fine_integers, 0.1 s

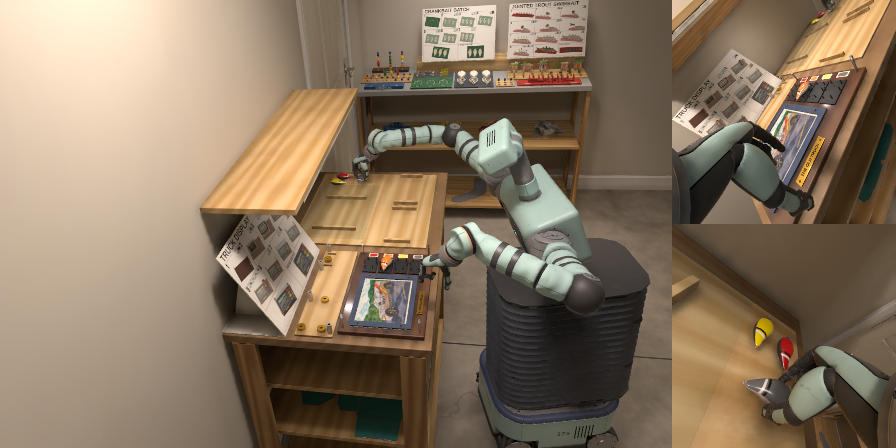R 622 -555 26, 0 0 -100, 75 -66 0, 19, tips 12 17 105, 12 60 106, 5 36 62. L 478 282 110, 0 0 -100, -82 57 0, 41, tips 13 -2 104, 12 -76 105, 5 -37 62. Base. Camera 698 1498 1085, 2 -85 -53, -99 4 -10
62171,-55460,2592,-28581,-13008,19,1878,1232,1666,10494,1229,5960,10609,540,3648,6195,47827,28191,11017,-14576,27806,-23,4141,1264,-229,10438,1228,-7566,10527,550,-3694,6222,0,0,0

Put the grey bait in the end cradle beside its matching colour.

62167,-55430,2907,-28580,-13009,18,303,1325,2388,10301,1314,5191,10418,539,3648,5895,47830,28194,11016,-14575,27807,-24,4160,1273,-167,10438,1217,-7538,10526,551,-3695,6234,-3,-15,-1
